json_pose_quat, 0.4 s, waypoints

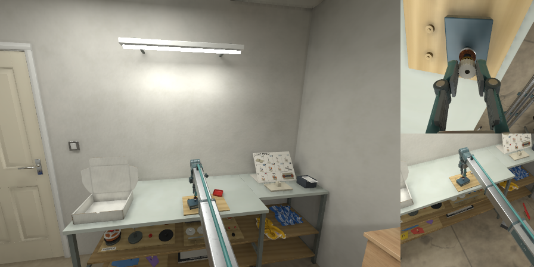R 1062 -129 115, 0 0 -100, -99 -13 0, 24. Base. Camera 44 143 765, 94 -29 -18, -29 -96 0
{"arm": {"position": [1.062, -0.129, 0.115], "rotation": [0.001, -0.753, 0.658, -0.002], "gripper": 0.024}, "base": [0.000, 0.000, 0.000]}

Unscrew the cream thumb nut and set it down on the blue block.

{"arm": {"position": [1.062, -0.129, 0.123], "rotation": [0.001, -0.754, 0.657, -0.003], "gripper": 0.000}}
